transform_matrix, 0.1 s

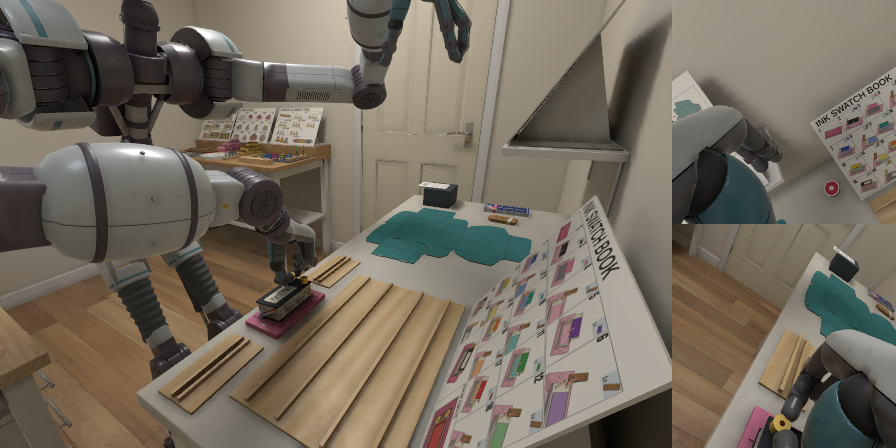R 494 9 50, 0 0 -100, 1 100 0, 2, tips 25 42 133, 27 73 135, 9 56 87. L 660 240 496, 0 0 -100, -100 0 0, 119, tips 22 14 152, 30 -130 154, 6 -130 154. Base. Camera 906 -455 412, -51 78 -36, 84 54 -2
right matrix: -1.000 0.010 -0.001 0.494 0.010 1.000 0.004 0.009 0.001 0.004 -1.000 0.050; gripper: 0.002; thumb: 0.025 0.042 0.133; index: 0.027 0.073 0.135; middle: 0.009 0.056 0.087
left matrix: 0.000 -1.000 -0.001 0.660 -1.000 0.000 -0.002 0.240 0.002 0.001 -1.000 0.496; gripper: 0.119; thumb: 0.022 0.014 0.152; index: 0.030 -0.130 0.154; middle: 0.006 -0.130 0.154
base: 0.000 0.000 0.000

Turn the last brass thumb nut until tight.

right matrix: -1.000 0.010 0.000 0.494 0.010 1.000 0.005 0.009 0.000 0.005 -1.000 0.050; gripper: 0.009; thumb: 0.024 0.037 0.133; index: 0.027 0.077 0.135
